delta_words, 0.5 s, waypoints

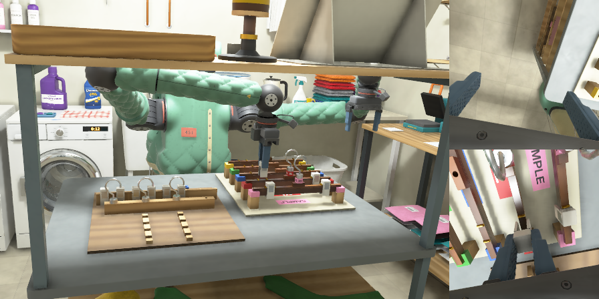R 143 369 1225, 0 100 0, 26 0 -97, 20. L 542 293 1504, 0 100 0, -97 0 -26, 110. Base. Camera 500, 1 26 97, 100 -5 0

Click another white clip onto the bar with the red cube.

R down 5 tipaway 0 close 20 L left 1 up 1 B500500500
